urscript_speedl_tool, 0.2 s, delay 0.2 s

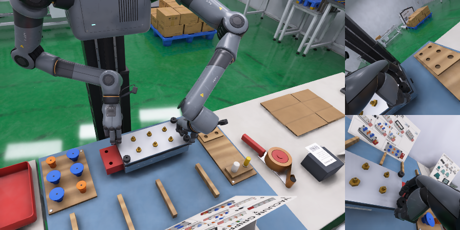R -154 720 628, 1 100 0, 9 0 -100, 35, tips 17 21 123, 26 73 125, 6 72 124, -13 40 66. L 127 718 643, 1 100 -1, 43 -1 -90, 35, tips 17 -21 124, 26 -73 124, 6 -73 125, -13 -40 67. Base. Camera 821, 6 68 73, 100 -9 0

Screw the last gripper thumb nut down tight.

speedl(in_tool([0.003, -0.007, 0.000, 0.01, 0.01, -2.21]), a=5) # right
rq_move(161) # right
set_thumb([0.000, 0.000, 0.000]) # right
set_index([0.000, 0.000, 0.000]) # right
set_middle([0.000, 0.000, 0.000]) # right
set_ring([0.000, 0.000, 0.000]) # right
speedl(in_tool([-0.004, -0.006, 0.001, 0.01, 0.02, -2.16]), a=5) # left
rq_move(160) # left
set_thumb([0.000, 0.000, 0.000]) # left
set_index([0.000, 0.000, 0.000]) # left
set_middle([0.000, 0.000, 0.000]) # left
set_ring([0.000, 0.000, 0.000]) # left
set_base([0.000, 0.000, 0.00])
